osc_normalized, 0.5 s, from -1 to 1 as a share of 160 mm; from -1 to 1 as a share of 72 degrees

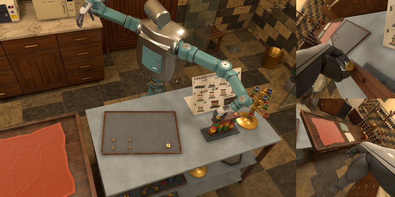R 445 -363 1314, 0 0 -100, 100 0 0, 96, tips 15 -12 123, 21 106 124, 4 106 125. L 266 691 994, 1 1 -100, -70 72 0, 11, tips 7 -35 122, 25 -66 126, 5 -58 123. Base. Camera 1383 906 2281, -54 -39 -75, -64 76 7

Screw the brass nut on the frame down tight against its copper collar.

[0.000, 0.000, 0.000, 0.000, 0.000, 0.000, -1.00, 0.000, 0.000, 0.000, 0.000, 0.000, 0.000, 0.000, 0.000, 0.000, 0.004, 0.000, 0.001, 0.000, 0.000, 0.000, 0.41, 0.013, 0.098, 0.016, 0.004, -0.075, 0.007, 0.002, -0.070, 0.009, 0.000, 0.000, 0.000]
